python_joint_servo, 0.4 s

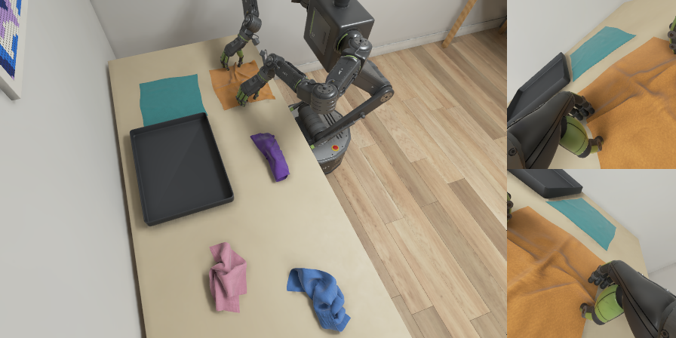R joints 98 43 -106 122 51 -71 89, 470 -122 795, 1 5 -100, 100 0 1, 45, tips 15 21 124, 21 79 126, 4 83 125, -13 82 122, -27 84 109. L joints 94 42 -100 121 50 -74 86, 471 111 795, 2 -4 -100, -100 3 -2, 48, tips 15 -18 124, 21 -80 125, 4 -83 125, -13 -81 122, -28 -83 109. Torso joints 260. Base. Camera 789 1081 1835, -17 -49 -85, -95 33 0
right.servo_j([1.716, 0.754, -1.849, 2.122, 0.895, -1.237, 1.559])
right.gripper.move(0.045)
right.move_thumb(0.015, 0.021, 0.124)
right.move_index(0.021, 0.079, 0.126)
right.move_middle(0.004, 0.083, 0.125)
right.move_ring(-0.013, 0.082, 0.122)
right.move_little(-0.027, 0.084, 0.109)
left.servo_j([1.632, 0.735, -1.753, 2.111, 0.871, -1.287, 1.508])
left.gripper.move(0.048)
left.move_thumb(0.015, -0.018, 0.124)
left.move_index(0.021, -0.080, 0.125)
left.move_middle(0.004, -0.083, 0.125)
left.move_ring(-0.013, -0.081, 0.122)
left.move_little(-0.028, -0.083, 0.109)
torso.move(0.260)
base.move(0.000, 0.000, 0.000)

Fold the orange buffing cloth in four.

right.servo_j([1.709, 0.756, -1.853, 2.126, 0.880, -1.236, 1.566])
right.gripper.move(0.030)
right.move_thumb(0.015, 0.028, 0.123)
right.move_index(0.021, 0.072, 0.125)
right.move_middle(0.004, 0.074, 0.125)
right.move_ring(-0.013, 0.071, 0.122)
right.move_little(-0.027, 0.072, 0.109)
left.servo_j([1.626, 0.736, -1.758, 2.116, 0.856, -1.287, 1.516])
left.gripper.move(0.030)
left.move_thumb(0.015, -0.027, 0.124)
left.move_index(0.021, -0.072, 0.124)
left.move_middle(0.004, -0.074, 0.125)
left.move_ring(-0.013, -0.071, 0.122)
left.move_little(-0.028, -0.074, 0.109)
